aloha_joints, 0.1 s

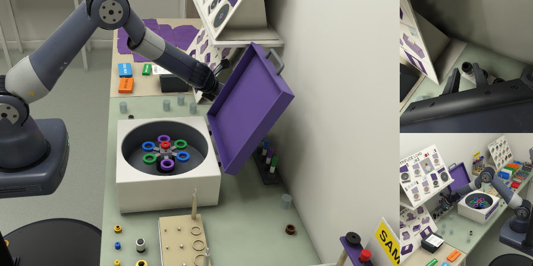R joints -13 56 71 69 24 91, 701 232 100, 54 51 -67, 69 -73 0, 31. Torso joints 494. Base. Camera 400 -862 792, 16 78 -61, 99 -16 6
[-0.222, 0.975, 1.248, 1.202, 0.420, 1.592, 0.28, 0.494, 0.000, 0.000, 0.000]

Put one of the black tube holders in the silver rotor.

[-0.225, 0.982, 1.240, 1.203, 0.417, 1.595, 0.28, 0.494, 0.000, 0.000, 0.000]
